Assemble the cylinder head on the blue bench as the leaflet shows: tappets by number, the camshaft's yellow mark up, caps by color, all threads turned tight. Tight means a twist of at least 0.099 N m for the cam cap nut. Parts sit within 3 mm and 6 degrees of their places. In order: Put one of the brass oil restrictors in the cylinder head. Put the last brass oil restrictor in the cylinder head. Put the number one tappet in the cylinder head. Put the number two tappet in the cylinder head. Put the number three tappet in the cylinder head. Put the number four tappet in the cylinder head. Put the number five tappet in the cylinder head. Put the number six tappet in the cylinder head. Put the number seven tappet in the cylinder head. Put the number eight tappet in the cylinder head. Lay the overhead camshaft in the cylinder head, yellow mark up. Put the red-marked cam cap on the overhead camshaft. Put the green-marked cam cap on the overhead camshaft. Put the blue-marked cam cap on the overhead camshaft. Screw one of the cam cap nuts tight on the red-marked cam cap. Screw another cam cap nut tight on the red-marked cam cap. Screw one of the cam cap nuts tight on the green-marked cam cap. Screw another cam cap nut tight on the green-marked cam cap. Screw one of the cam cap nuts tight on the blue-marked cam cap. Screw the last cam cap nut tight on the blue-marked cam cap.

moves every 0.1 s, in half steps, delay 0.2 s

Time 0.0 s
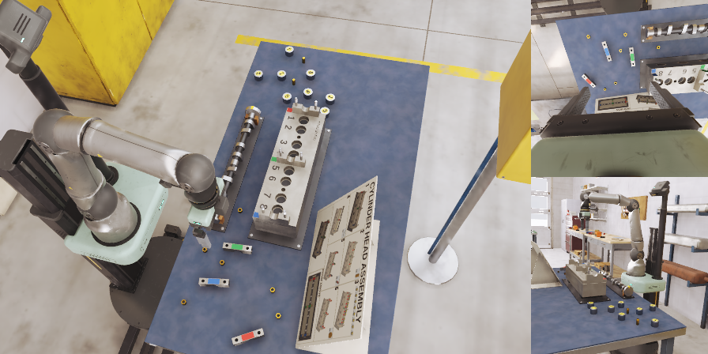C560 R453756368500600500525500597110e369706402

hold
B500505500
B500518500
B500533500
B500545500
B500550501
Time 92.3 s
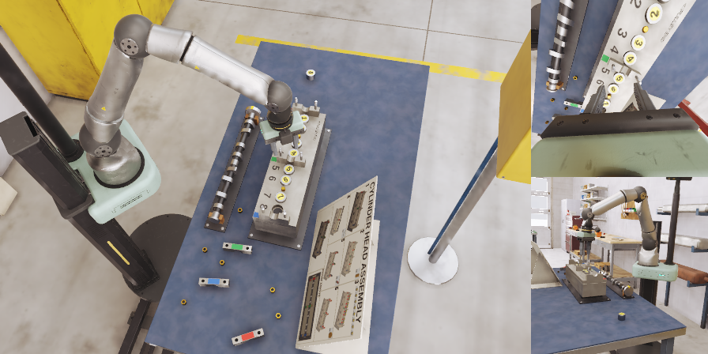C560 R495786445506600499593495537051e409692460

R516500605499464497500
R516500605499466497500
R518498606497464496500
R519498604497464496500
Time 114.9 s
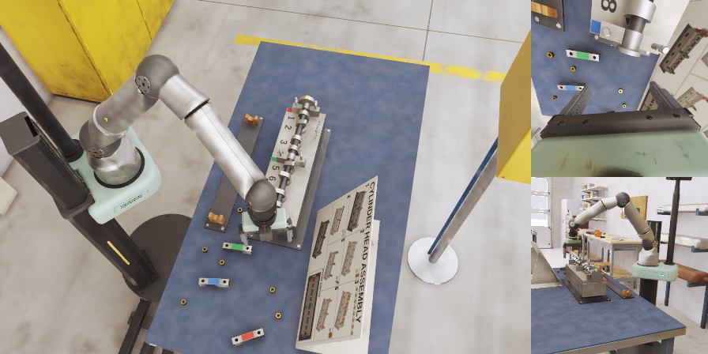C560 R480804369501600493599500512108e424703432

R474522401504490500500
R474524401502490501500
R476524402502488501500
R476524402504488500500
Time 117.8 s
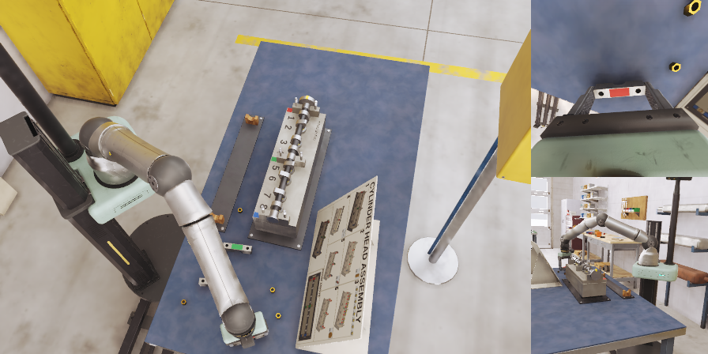C560 R466836318500600500595500531088e428735389

R500500500500500500490
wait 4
R502470501
R501436503500502500500
R501410512500506500500
R503398521499508502500
R509398536499510502500
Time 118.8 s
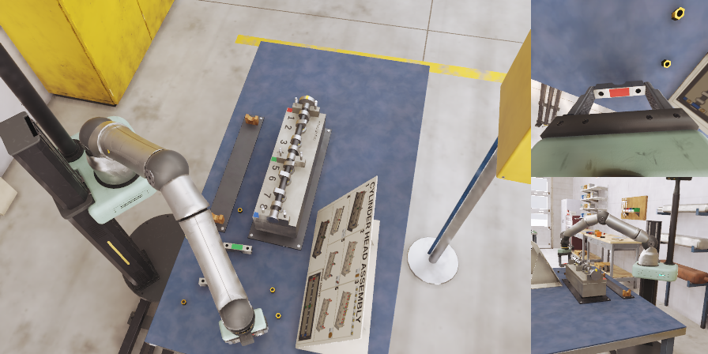C560 R466824319501600500596499529088e426728392

R513404551500510500500
R515416565500510500500
R519426576502512501500
R523438586502512501500e495452571
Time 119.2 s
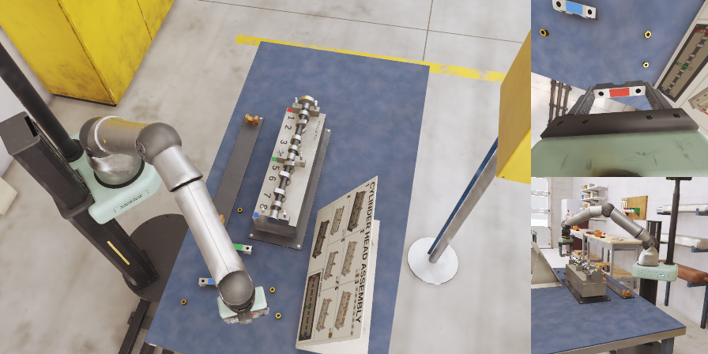C560 R469805328500600499597500523088e424718400

R524450594500510500500
R523462600500510500500
R525470601502510501500
R528478604502508501500
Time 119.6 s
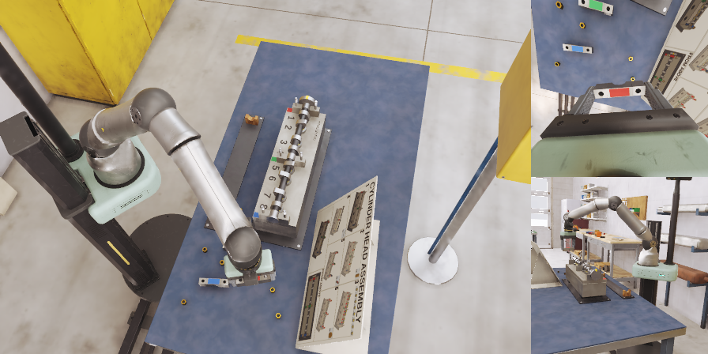C560 R473792348501600499599500514088e422706415

R528484604500508500500
R527486606500508500500
R527488606500508500500
R527488606500508500500
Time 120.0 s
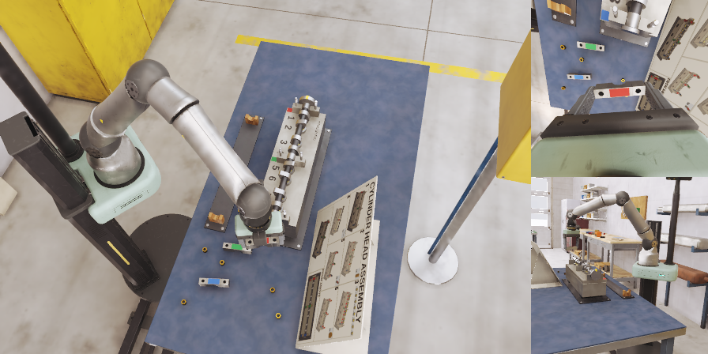C560 R479787371501600499600499507088e419699430

R527488606502508501500
R527488606502508501500
R527490606500508500500
R525490605500508500500
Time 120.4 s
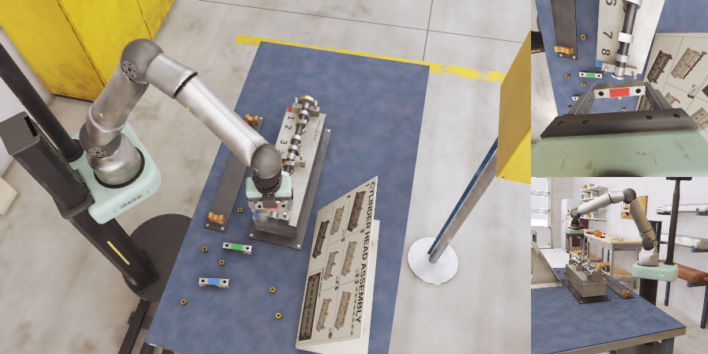C560 R486785397500600499600500500088e415694444

R526488603500508500500
R528488604500508500500
R527490606500508500500
R527490606502508501500
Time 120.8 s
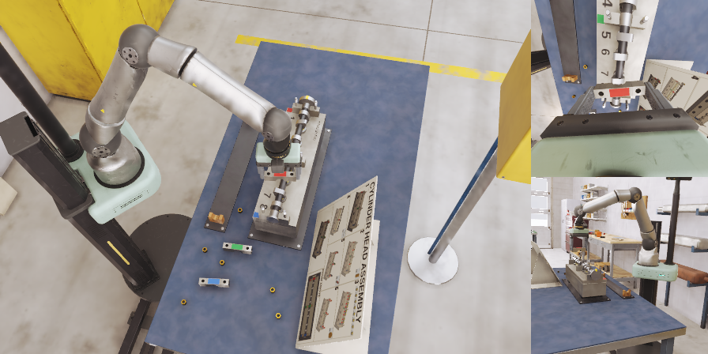C560 R492782421500600499600500493088e413693454

R527488606502508501500
R527488606500508500500
R527488606501508498500
R527490606501508498500
